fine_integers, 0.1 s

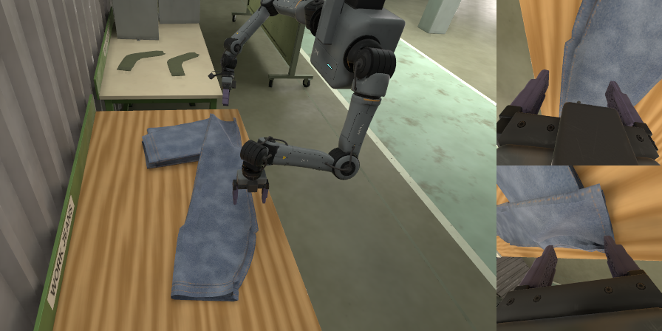R 382 -354 924, 12 57 -81, -23 -78 -59, 74. L 421 352 947, -5 0 -100, 99 -11 -5, 92. Base. Camera 712 1156 1810, -24 -73 -64, -97 22 12
38189,-35428,92415,-24928,3350,-586,7386,42090,35199,94747,-23163,-20681,589,9167,0,0,0

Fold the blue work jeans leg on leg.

38107,-37459,90941,-24492,2706,-587,7086,42060,35197,94761,-23161,-20677,593,9167,-1,-3,-5
